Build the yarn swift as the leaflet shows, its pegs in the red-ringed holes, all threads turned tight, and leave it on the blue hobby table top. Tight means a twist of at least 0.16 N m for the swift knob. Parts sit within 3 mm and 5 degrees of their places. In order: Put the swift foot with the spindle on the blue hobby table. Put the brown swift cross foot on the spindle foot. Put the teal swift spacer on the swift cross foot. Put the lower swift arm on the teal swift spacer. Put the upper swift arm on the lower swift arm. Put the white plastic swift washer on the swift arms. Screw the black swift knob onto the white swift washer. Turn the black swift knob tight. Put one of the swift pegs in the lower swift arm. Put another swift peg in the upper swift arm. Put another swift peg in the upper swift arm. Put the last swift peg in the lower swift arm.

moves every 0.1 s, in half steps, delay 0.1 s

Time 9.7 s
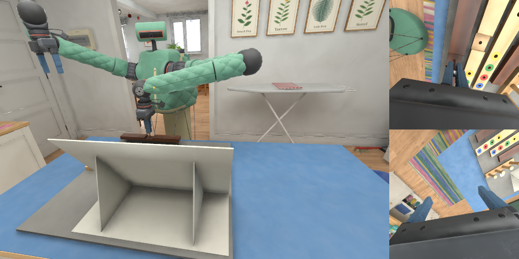C524 R347517455500600500587500450110e279480556 L443593456500600500479500402007e568518467

L594474453500510500500
L594482451500510500500
L596486451500510500500
L596490451500508500500
L596492449500508498500
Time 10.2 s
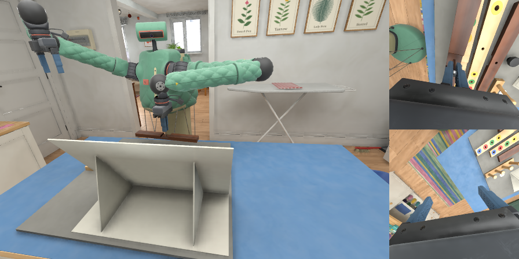C524 R348517455500600500587500450110e279480557 L466588445500600500471500404007e584528481

L598494447500510498500
L596496449500510500500
L598498449500510500500
L596500449498510500500e529534546
L594502449498508500500e523534542
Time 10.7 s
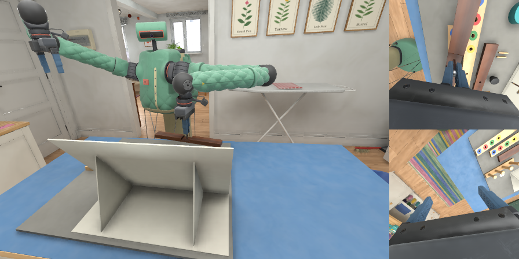C524 R348517455500600500587500450110e279480557 L492586431500600501463500407007e597537498

L596502449500508498500e519532538
L594502449500510498500e516526531
L594506449500510500500
L598508447500510500500
L594506449500510498500
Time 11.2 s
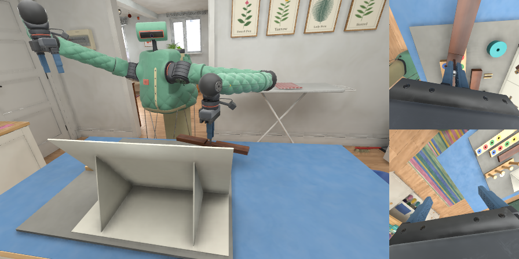C524 R348517456500600500587500450110e279480557 L520587417499600501454500411007e603547510

L594508449500510498500
L596510447498508500500e505510512
L596512445498508500500e505512512
L596512447500510500500e502506504
L594514447500510498500
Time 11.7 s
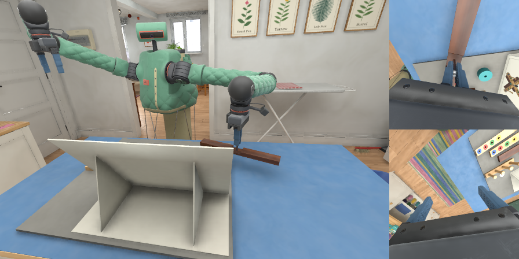C524 R348517456500600500587500450110e279480557 L546589404499600501446500416007e604549513

L594518447498510498500
L592520449498510500500e498498496
L594524449500508500500e495502490
L586532450500508498500
L576538456498508498500
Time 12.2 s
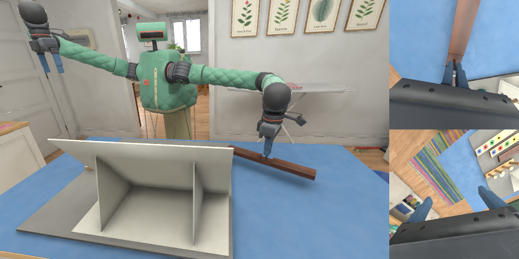C524 R348517456500600500587500450110e279481557 L568593393499600501439500420007e604549512

L553538468498506498500
L527534482500504500500
L509530491
L500524496
L500518496
